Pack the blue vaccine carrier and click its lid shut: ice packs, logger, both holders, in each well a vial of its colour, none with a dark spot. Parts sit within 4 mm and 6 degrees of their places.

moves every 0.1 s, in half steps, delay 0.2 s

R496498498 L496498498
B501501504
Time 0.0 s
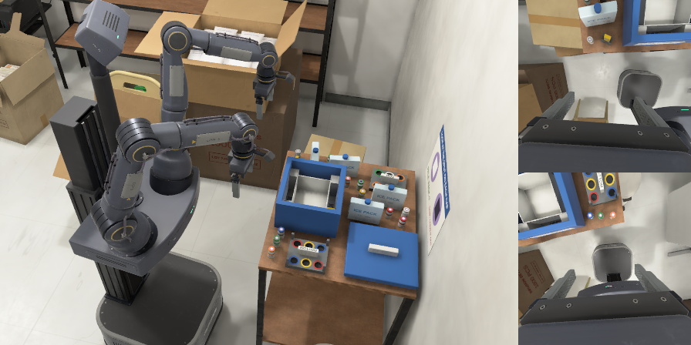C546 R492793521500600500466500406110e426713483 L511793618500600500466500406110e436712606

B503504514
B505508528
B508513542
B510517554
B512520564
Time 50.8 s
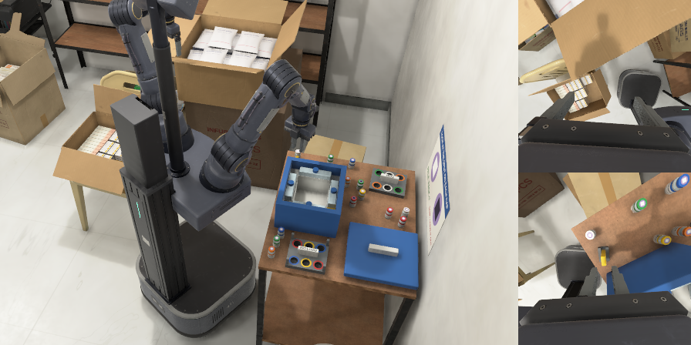C546 R544834606500600500581500441025e520717557 L410793718500600500570500429110e389712646

R500510497
hold
hold
hold
R500518497
R500538497
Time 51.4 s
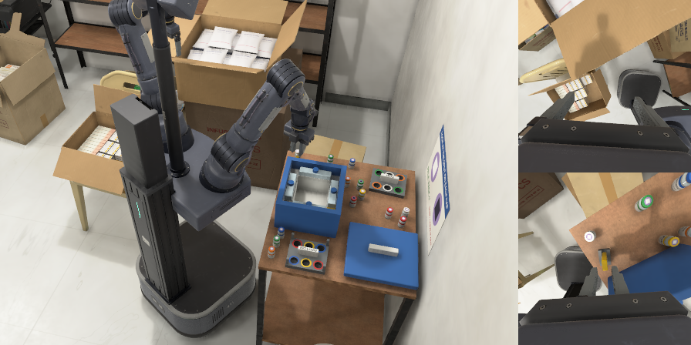C546 R544839606500600500580500440025e523719561 L410793718500600500570500429110e389712646

R499544496499500501500
R499536499e525518521
R499522499
hold
hold
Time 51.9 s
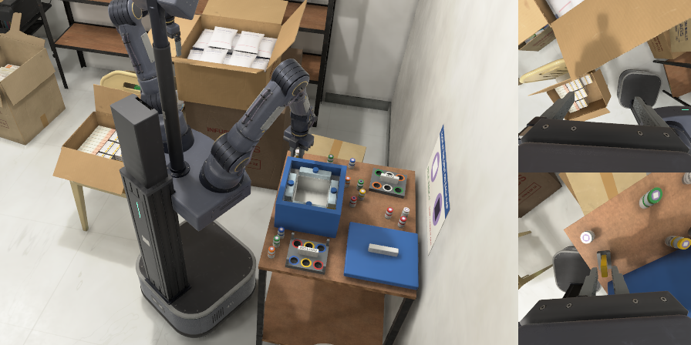C546 R544846606499600500580500440025e528723566 L410793718500600500570500429110e389712646

R499498499500500500481
hold
R500498500
hold
R500498497
R500498497
hold
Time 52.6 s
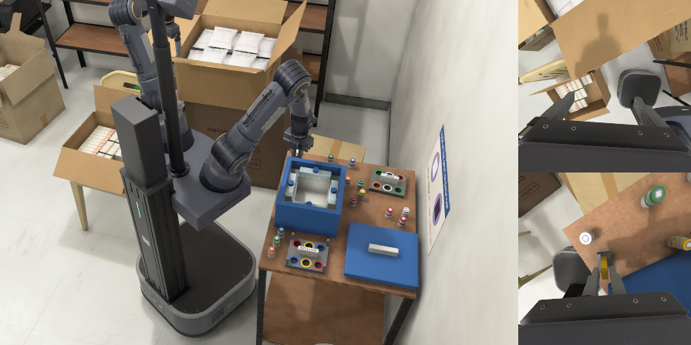C546 R544848606499600500580500440018e529723566 L410793718500600500570500429110e389712646

hold
R499476499
R500452497
R506426492501498499500
R513412485
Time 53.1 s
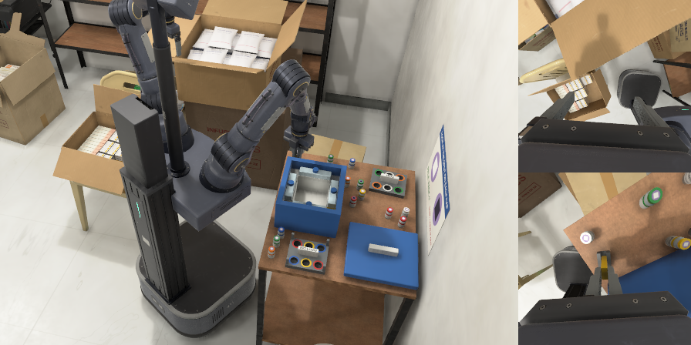C546 R544846606499600500580500440011e528722565 L410793718500600500570500429110e389712646

R522400477500496500500
R528400471499494501500
R531402469499494501500
R531408466500494500500
R532430462500492500500
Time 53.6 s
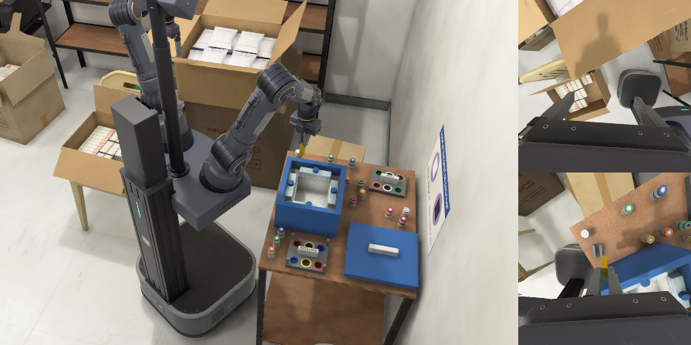C546 R549821601500600500582500443011e516716550 L410793718500600500570500429110e389712646

R537452455500492500500
R546476438499490499500
R554490420499486499500
R554498406500484500500
R547500398500484500500
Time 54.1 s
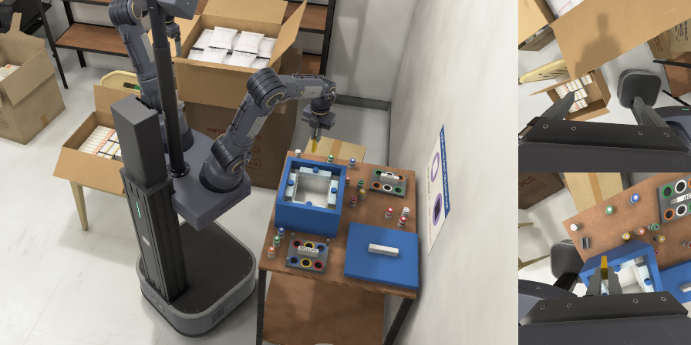C546 R558807591500600500586500449011e508714541 L410793718500600500570500429110e389712646

R539500392499484499500
R529500391499482499500
R518500390499482499500
R511500386500482500500
R500506385500484500500
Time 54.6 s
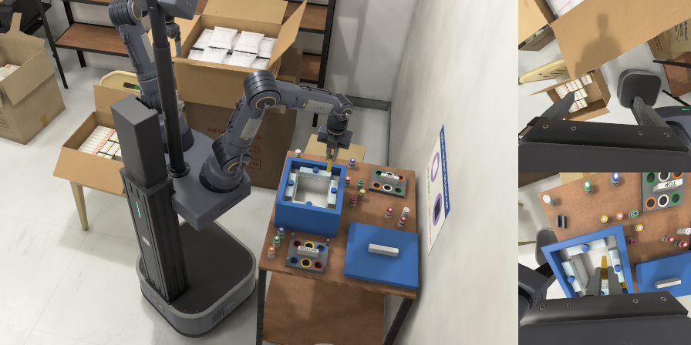C546 R569807565500600500592500462011e505713538 L410793718500600500570500429110e389712646

R492514392499486499500
R485532405499486499500
R486546426500488500500
R490556454
R495554477
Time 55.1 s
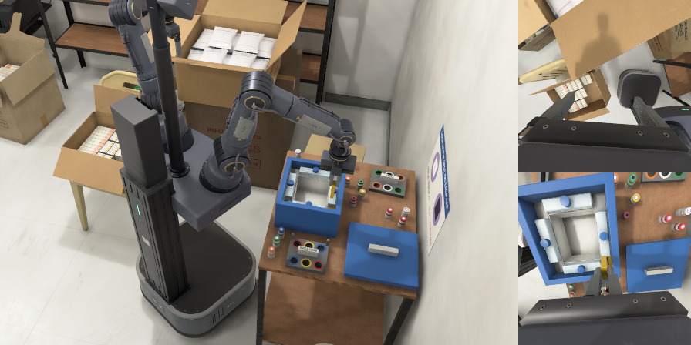C546 R569812535500600500597500476011e501713536 L410793718500600500570500429110e389712646

R497540491
R499522499499500499500
R499510501
R499504501
hold
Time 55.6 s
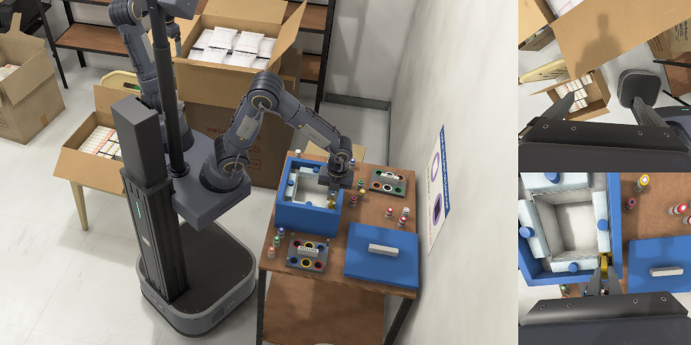C546 R568823531500600500598500478011e507714537 L410793718500600500570500429110e389712646

R499500499
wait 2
R501500499
R504502499
R504506499499498501500
R503508497
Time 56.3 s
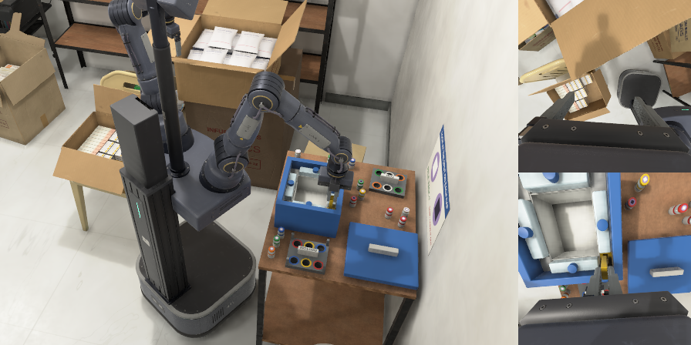C546 R568823531500600500598500478011e508714537 L410793718500600500570500429110e389712646

R501508499
R499508499
R497510500
R499510499
R499508499
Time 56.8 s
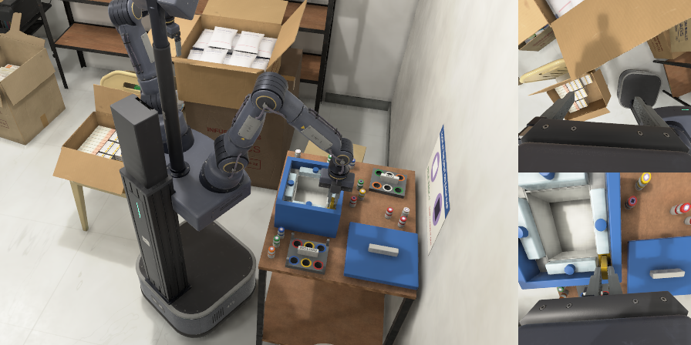C546 R569825531499600499598500479011e510715538 L410793718500600500570500429110e389712646

hold
hold
hold
R500516500
R499532501501502501500
R497538500
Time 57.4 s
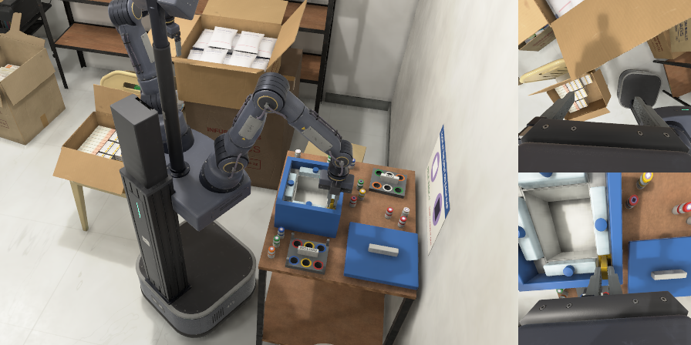C546 R569827531499600499598500479011e511716538 L410793718500600500570500429110e389712646

R499534499500500500510
R499520499500500500503
R497506500
hold
hold
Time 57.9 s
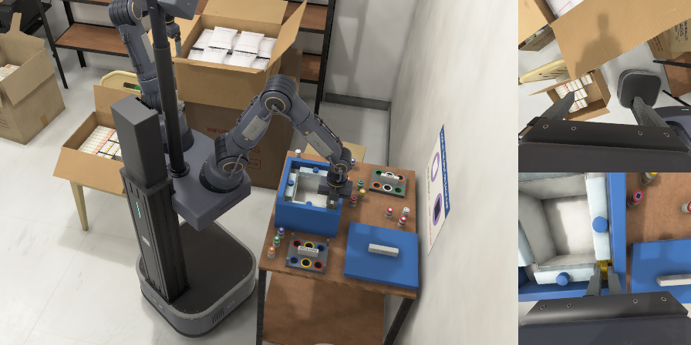C546 R569834531499600499598501478011e517718539 L410793718500600500570500429110e389712646

hold
hold
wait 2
R500478500
R500456500
R500440500
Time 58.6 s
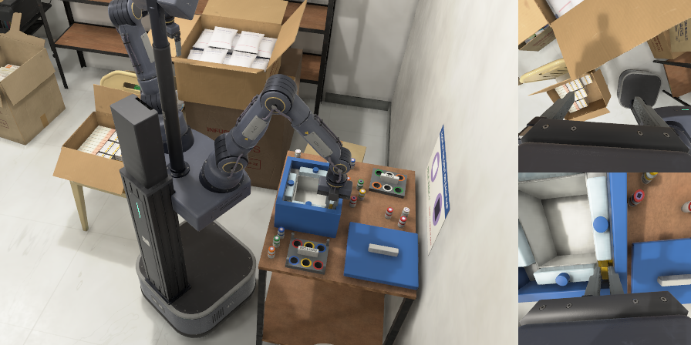C546 R568835531499600500598501478014e517718539 L410793718500600500570500429110e389712646

R503438503501500499521
R519458518501504499500
R537480537500510500500
R555494556500514500500
R566498567500516500500
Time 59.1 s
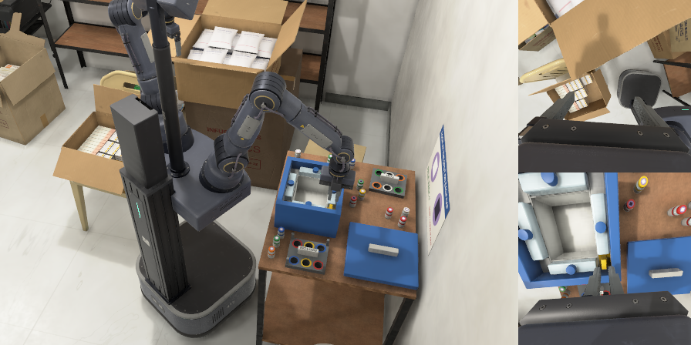C546 R570822532500600500597500477014e509715538 L410793717500600500570500429110e389712646

R572500572500518500500
R575502575501518499500
R574508573501518499500
R571516570500516497500
R564534566500516497500
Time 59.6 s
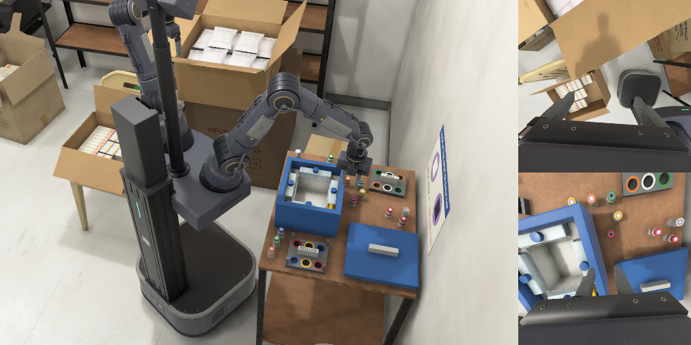C546 R587822549499600500593501463035e522720544 L410793718500600500570500429110e389712646

R559552560501514499500
R542566540500510500500
R527572526500506500500
R515564516500504497500
R508550506
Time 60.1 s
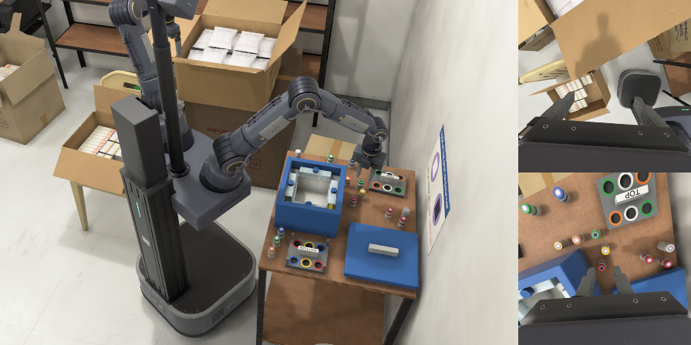C546 R603833565500600500587500451035e539731555 L410793718500600500570500429110e389712646

R501536501
R500522500
R497510500
R499502499
hold
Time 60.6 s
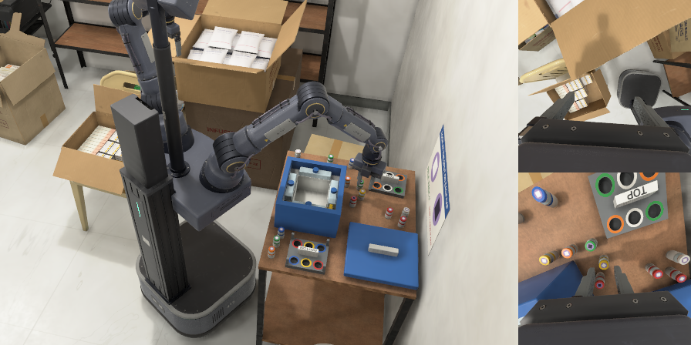C546 R606845568501600500586500450035e545737558 L410793718500600500570500429110e389712645

hold
R497512500501502501500
R496528498
R496538498
R499538499
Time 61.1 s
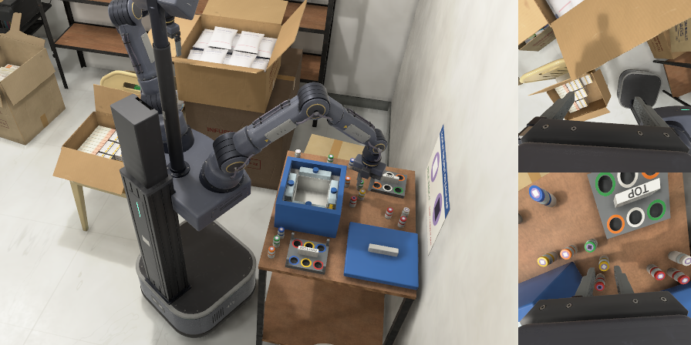C546 R606847568500600500586500449035e546738558 L410793718500600500570500429110e389712646

R499534499
R499528499
R497516500
hold
hold
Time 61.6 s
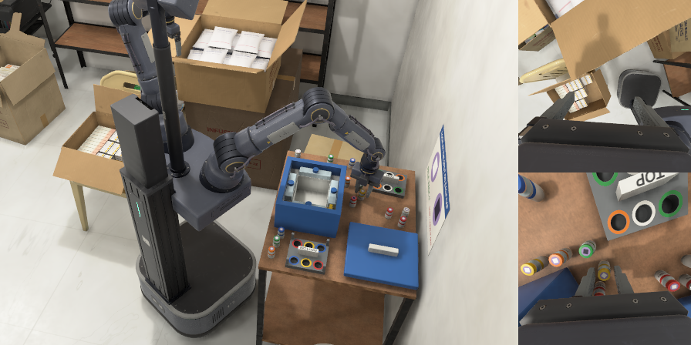C546 R606856568500600501586500449035e549743559 L410793718500600500570500429110e389712646

R499498499500500500481
R499496499
hold
hold
hold
hold
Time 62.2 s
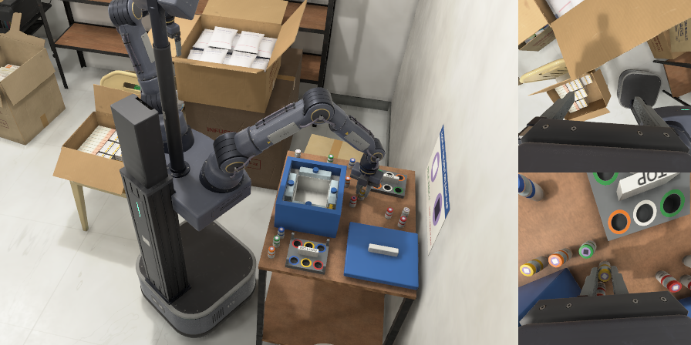C546 R605856568500600501586500449023e550743559 L410793718500600500570500429110e389712645

R500498500500500500492
hold
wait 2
R497476497
R497452494
R495426483
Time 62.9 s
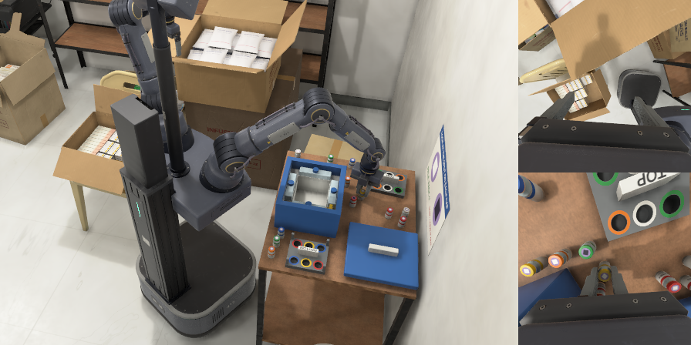C546 R606856568500600501586501449023e550743559 L410793718500600500570500429110e389712646

R493416471
R486410453
R480416434
R472428420
R466436411
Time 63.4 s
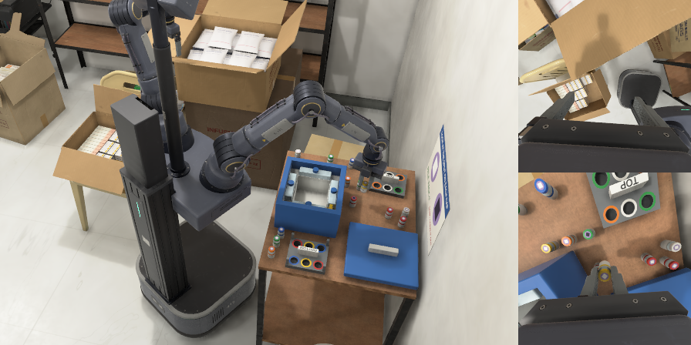C546 R604837561500600501586500449023e541733554 L410793718500600500570500429110e389712645

R459444412
R453446415
R448446418
R442450420
R432464421
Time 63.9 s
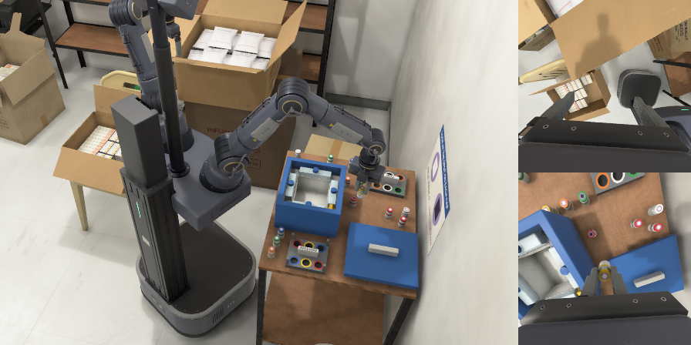C546 R594821539500600501586500449023e528723544 L410793718500600500570500429110e389712646

R423482424
R416492428
R412498435
R414500446
R422506458
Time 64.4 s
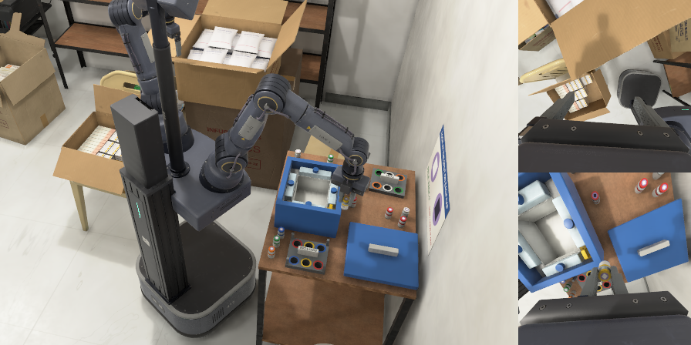C546 R575815519500600501586500449023e512716537 L410793718500600500570500429110e389712646

R435528468
R448556477
R454580480
R453590481
R458592484
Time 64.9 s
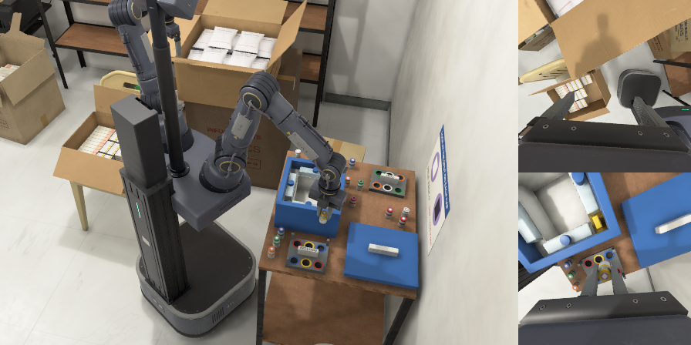C546 R558823510500600501586501449023e503713536 L410793718500600500570500429110e389712646

R469584488
R483572494
R492558497
R496538498499500499500
R497522500
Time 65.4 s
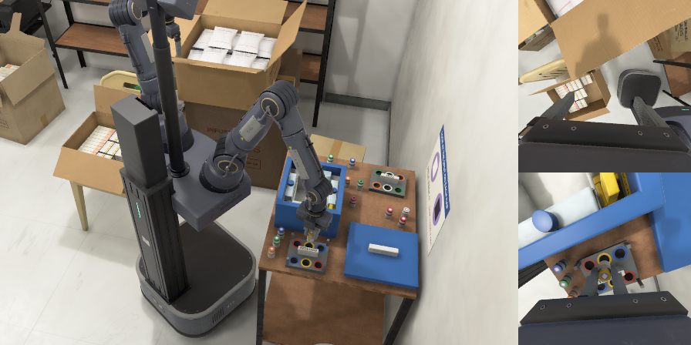C546 R550845508500600501586501449023e517719534 L410793717500600500570500429110e389712646

R499510501
R500504500
hold
hold
hold
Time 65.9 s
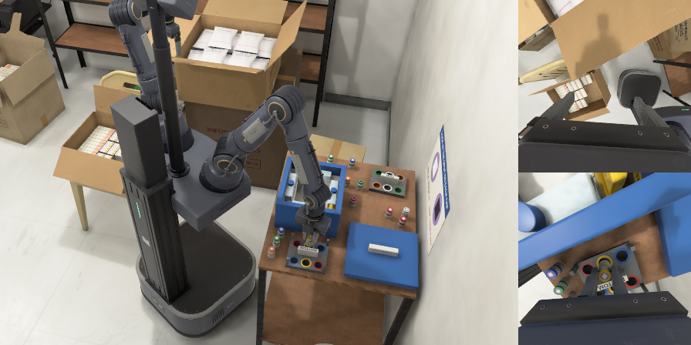C546 R550850507500600500586500449023e522722533 L410793717500600500570500429110e389712646

hold
hold
R500498500
hold
R500500500
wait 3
R499504501
R499508501501500501500
R499510501
R499510499
R499510499
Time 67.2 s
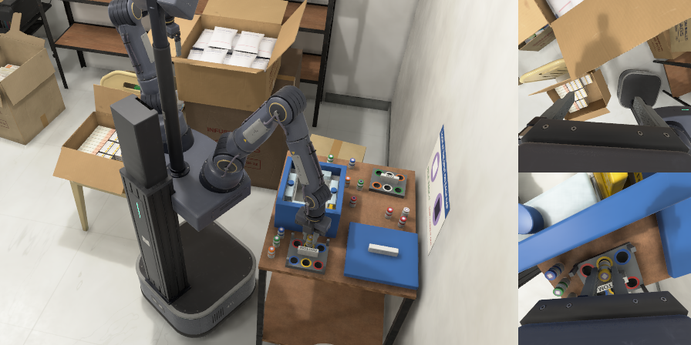C546 R550851508500600501586501449023e523723533 L410793718500600500570500429110e389712646

R499512499
R500510500
R500510500
R497510500
R497510500500500500510
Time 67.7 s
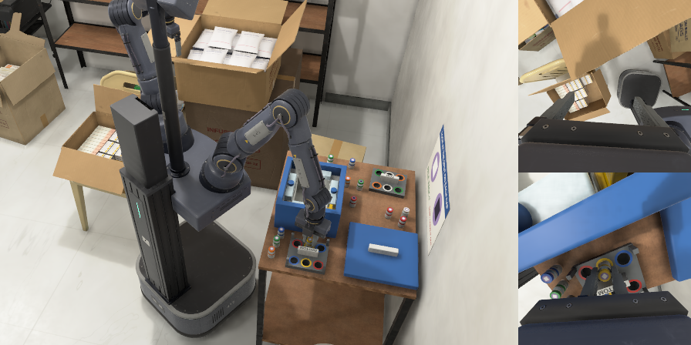C546 R550854508499600501586501449023e525725532 L410793717500600500570500429110e389712646

R499506499500500500506
hold
hold
hold
hold
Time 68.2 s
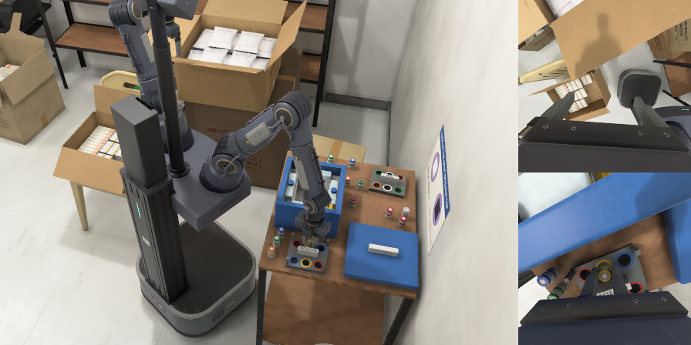C546 R550856508499600501586501449029e527726531 L410793717500600500570500429110e389712646

hold
hold
hold
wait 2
R499478501
R499452501
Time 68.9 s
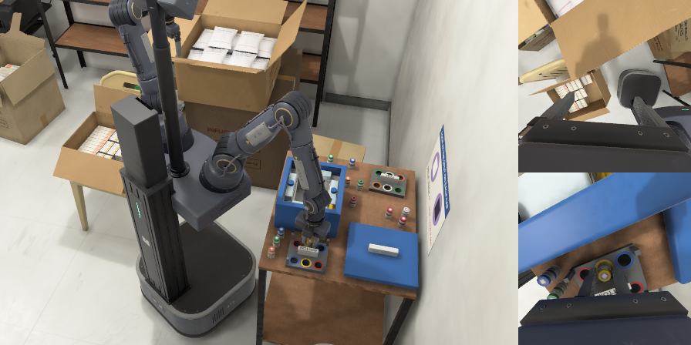C546 R550856508499600501586501449029e527726531 L410793717500600500570500429110e389712646

R494428503
R487416507503498497506
R465414519512500492500
R444416531522500488500
R429424539526500487500
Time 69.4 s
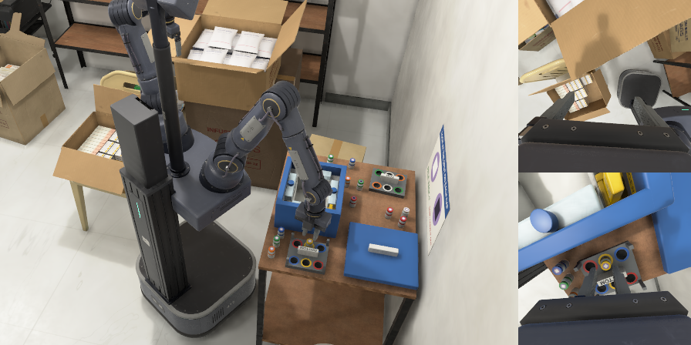C546 R549845508500600501586501449029e515718535 L410793718500600500570500429110e389712646

R426430541527500483500
R431450540526500484500
R436472537525498485500
R458510525517498492500
R477542513510500496500
